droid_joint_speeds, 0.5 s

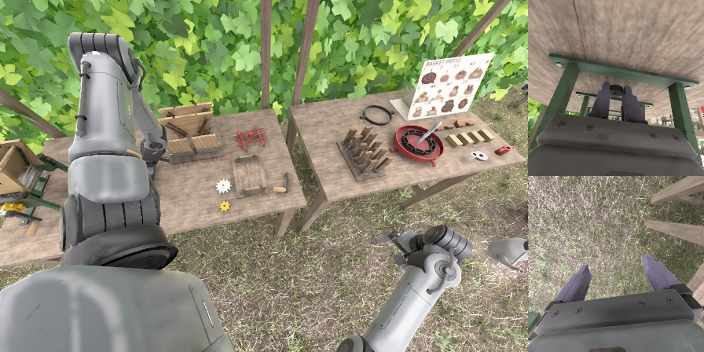R joints 39 -7 -7 62 -5 -102 15, 628 -132 62, 0 0 -100, 0 100 0, 94. L joints -44 114 -53 101 -27 1 -98, -52 700 32, -55 22 -81, -36 -93 0, 24. Torso joints 478. Base. Head 57 60. Camera 196 56 744, 27 42 -87, 84 -54 0

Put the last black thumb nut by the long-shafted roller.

[0.00, 0.00, 0.00, 0.00, 0.00, 0.00, 0.00, 0.00, 0.10, 0.32, -0.07, 0.23, 0.03, 0.11, 0.11, 1.00, 0.000, 0.000, 0.000, 0.000, 0.00, 0.00]
